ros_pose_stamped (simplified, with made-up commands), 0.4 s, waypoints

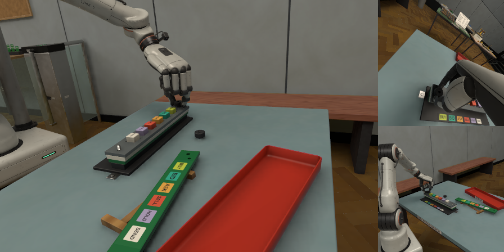R 483 437 923, 0 0 -100, 100 -10 0, 11, tips 21 43 176, 22 89 178, 9 61 103, -14 57 91, -30 56 82. Base. Camera 1041 -253 1182, -56 74 -37, 82 57 -9
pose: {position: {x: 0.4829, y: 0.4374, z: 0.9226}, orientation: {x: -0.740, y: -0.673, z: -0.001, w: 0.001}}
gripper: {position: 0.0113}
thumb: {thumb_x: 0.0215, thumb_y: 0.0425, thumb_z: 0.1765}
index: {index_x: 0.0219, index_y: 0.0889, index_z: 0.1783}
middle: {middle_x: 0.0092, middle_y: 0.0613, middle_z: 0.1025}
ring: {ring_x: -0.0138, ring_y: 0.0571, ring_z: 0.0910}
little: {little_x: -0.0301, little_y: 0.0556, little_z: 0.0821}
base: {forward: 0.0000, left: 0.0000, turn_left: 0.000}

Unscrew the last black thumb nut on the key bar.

pose: {position: {x: 0.4827, y: 0.4373, z: 0.9227}, orientation: {x: -0.628, y: -0.779, z: 0.001, w: 0.000}}
gripper: {position: 0.0000}
thumb: {thumb_x: 0.0235, thumb_y: 0.0678, thumb_z: 0.1684}
index: {index_x: 0.0259, index_y: 0.0628, index_z: 0.1692}
middle: {middle_x: 0.0092, middle_y: 0.0611, middle_z: 0.0967}
ring: {ring_x: -0.0137, ring_y: 0.0575, ring_z: 0.0848}
little: {little_x: -0.0293, little_y: 0.0570, little_z: 0.0769}
base: {forward: -0.0002, left: 0.0000, turn_left: 0.000}
